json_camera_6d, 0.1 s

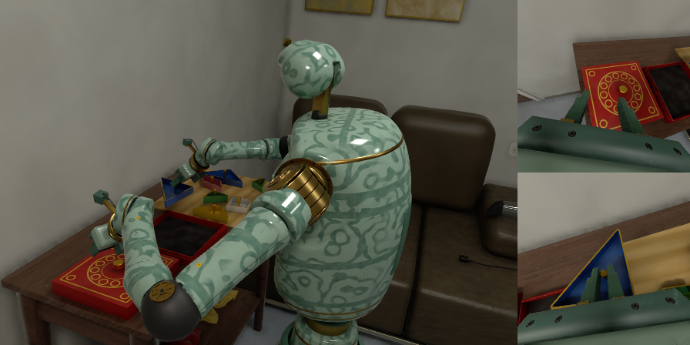R -291 35 1570, -67 50 55, 45 -32 84, 13. L -368 180 1073, -53 45 72, 72 -21 67, 50. Base. Camera 1529, 6 -93 -37
{"right": {"position": [-0.291, 0.035, 1.570], "rotation": [-0.595, -0.803, 0.010, 0.447, -0.321, 0.835], "gripper": 0.013}, "left": {"position": [-0.368, 0.180, 1.073], "rotation": [-0.451, -0.868, 0.207, 0.716, -0.212, 0.666], "gripper": 0.050}, "base": [0.000, 0.000, 0.000]}

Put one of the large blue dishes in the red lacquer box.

{"right": {"position": [-0.286, 0.060, 1.512], "rotation": [-0.656, -0.736, -0.170, 0.174, -0.366, 0.914], "gripper": 0.000}, "left": {"position": [-0.368, 0.180, 1.073], "rotation": [-0.450, -0.868, 0.207, 0.715, -0.212, 0.666], "gripper": 0.050}, "base": [0.000, 0.000, 0.000]}
